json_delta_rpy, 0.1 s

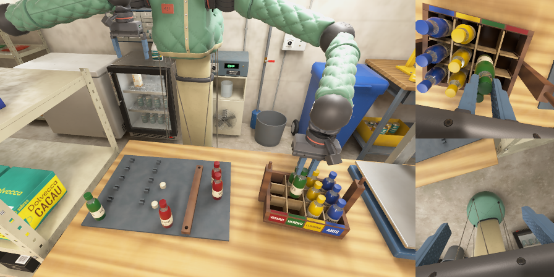R 488 -95 398, 0 0 -100, 0 -100 0, 110. L 812 573 178, 0 -1 -100, -8 -100 1, 20. Base. Camera 1276 360 643, -77 -14 -62, -18 98 -1

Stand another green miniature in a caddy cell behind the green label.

{"left": {"position": {"x": 0.1, "y": -0.5, "z": -13.8}, "grip": 0.00}}
